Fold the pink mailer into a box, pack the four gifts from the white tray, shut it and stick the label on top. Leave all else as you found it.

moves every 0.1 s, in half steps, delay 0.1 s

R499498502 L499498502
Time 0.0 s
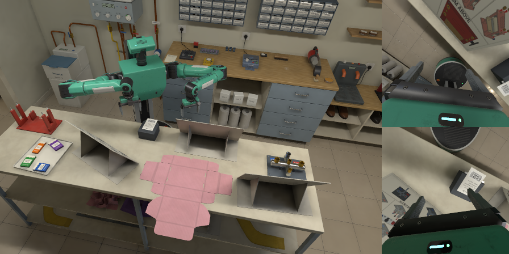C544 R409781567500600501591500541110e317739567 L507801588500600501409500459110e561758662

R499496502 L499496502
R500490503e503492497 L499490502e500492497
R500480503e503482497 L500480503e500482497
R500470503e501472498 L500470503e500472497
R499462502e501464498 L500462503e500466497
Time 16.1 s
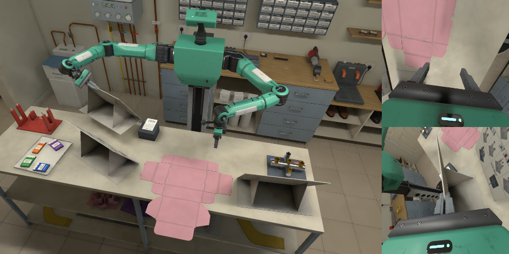C544 R357744574575566493450549428003e359717661 L542789507499600495518505598080e628723541

R451588516 L422572493
R471592512502502501500 L423572494e415538473
R486578509 L430568495e418536479
R495556506 L440558493e428532485
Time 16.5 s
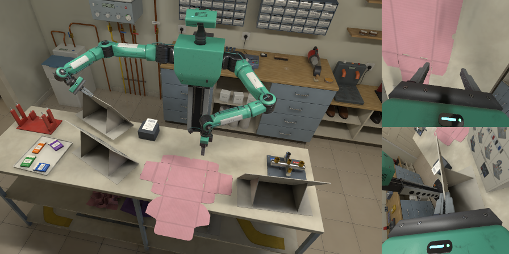C544 R347763577575566491449548429003e358717659 L524805505499600495518505598080e611731535

R500532503 L466534497e454522492
R503514503 L492508501
R505506504 L503498503
hold
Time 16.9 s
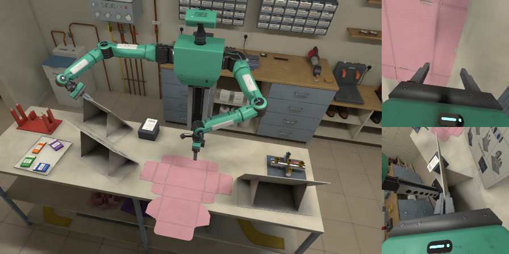C544 R346769577575565492449549429003e358717657 L518811504499600495518506598080e606734534

hold
hold
hold
hold
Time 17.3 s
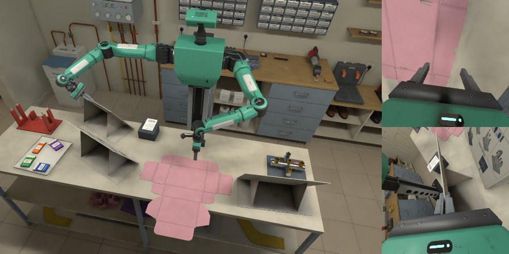C544 R346769577575565492449549429003e358717657 L518811504499600494518506598080e606734534

L503496503
hold
L503496503
hold
hold
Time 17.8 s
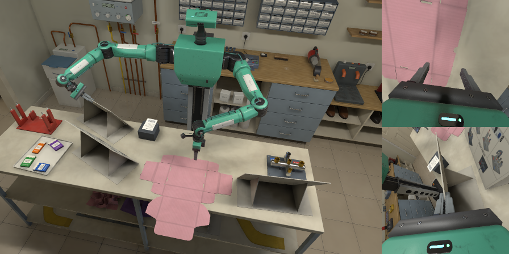C544 R346769577575565492449549429003e358717657 L518811504499600494518506598080e606734534

hold
R502496501500500500500
hold
R503496503
hold
R503496503500500500500
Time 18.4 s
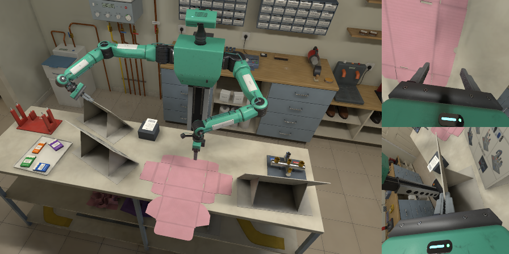C544 R346769577575565492449550430003e358717657 L518811504499600494518506598080e606734534

hold
hold
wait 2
R504496501500500500537
hold
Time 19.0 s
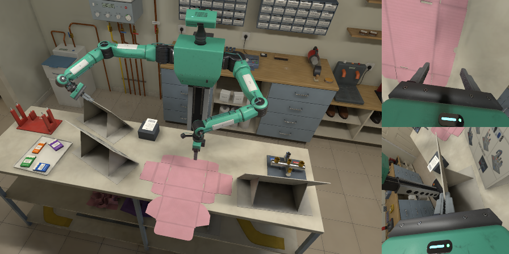C544 R346769577575565492449550430009e358717657 L518811504499600494518506598080e606734534

hold
hold
hold
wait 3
R490486505499500502500
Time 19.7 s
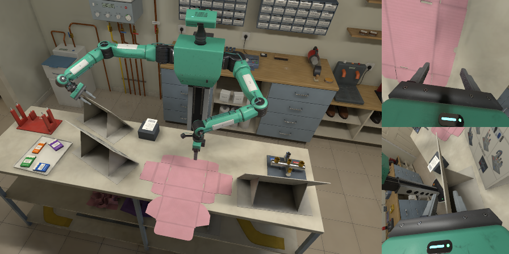C544 R346769576575565492449550430040e358717657 L518811504499600494518506598080e606734534

R467468511
R459444499499504504540
R473420471501508508540
R508416446504510511532
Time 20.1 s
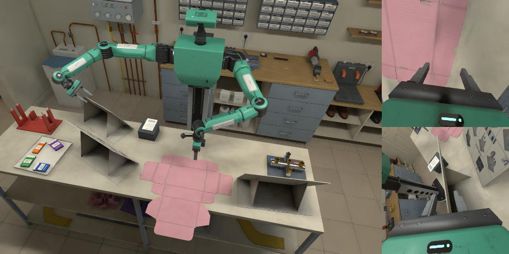C544 R339761576574567490447548430065e358715653 L518811504499600494518506598080e606734534

R552434428504514514500
R584458425504516514500
R600476434504516514500
R608488437504516514500
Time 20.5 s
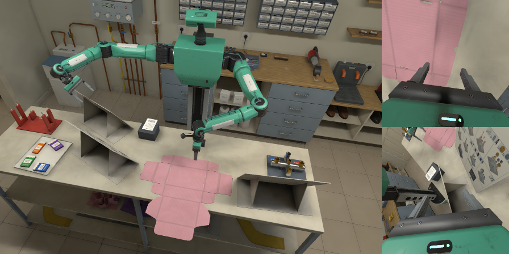C544 R351749561565574485435544438086e358714653 L518811504499600494518506598080e606734534

R609492439504516514500
R612494439505516512500
R612492439505516512500e502480467
R612492439505516512500
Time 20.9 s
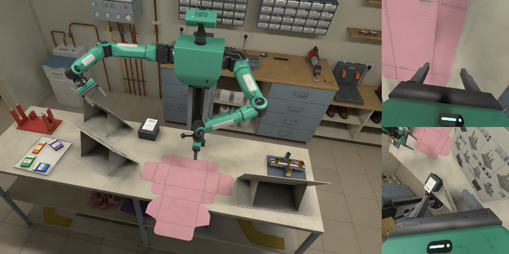C544 R375748548555581481424539448086e358712650 L518811504499600494518506598080e606734534

R611490440504516514500
R611494440504516514500
R611494440504516511500e508462427
R609502439505516512500e514456414
